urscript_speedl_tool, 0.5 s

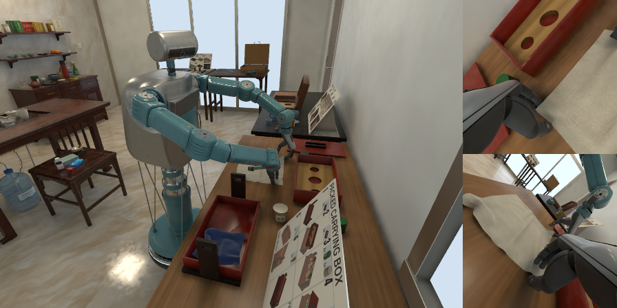R 185 639 938, 16 98 9, 28 -13 95, 26, tips 15 26 124, 21 67 126, 4 67 125. L 260 635 1168, -47 87 17, -81 -50 30, 26, tips 15 -26 125, 21 -67 125, 4 -67 125. Base. Camera 664, -1 47 88, 100 3 0

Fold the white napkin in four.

speedl(in_tool([-0.009, -0.016, -0.069, 0.00, 0.00, 0.00]), a=5) # right
rq_move(186) # right
set_thumb([0.000, 0.000, 0.000]) # right
set_index([0.000, 0.000, 0.000]) # right
set_middle([0.000, 0.000, 0.000]) # right
speedl(in_tool([-0.031, 0.019, -0.060, 0.00, 0.00, 0.00]), a=5) # left
rq_move(186) # left
set_thumb([0.000, 0.000, 0.000]) # left
set_index([0.000, 0.000, 0.000]) # left
set_middle([0.000, 0.000, 0.000]) # left
set_base([0.000, 0.000, 0.000])
